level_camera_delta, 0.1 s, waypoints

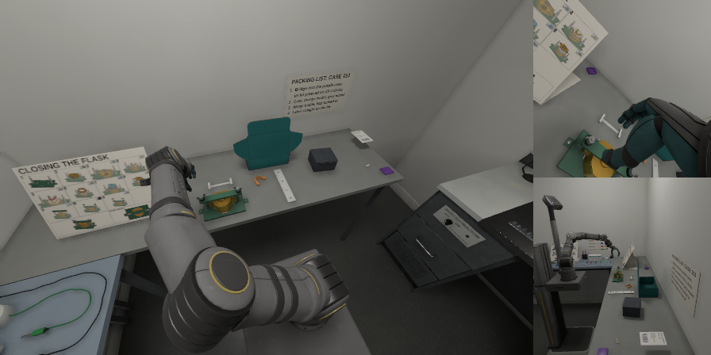R -267 476 405, 0 100 0, -17 0 98, 46, tips 13 10 104, 17 68 105, 4 69 105. Base. Camera 704, 0 74 67, 100 0 0

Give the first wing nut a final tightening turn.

R500496498500496500499t500500500i500500500m500500500 B499500500
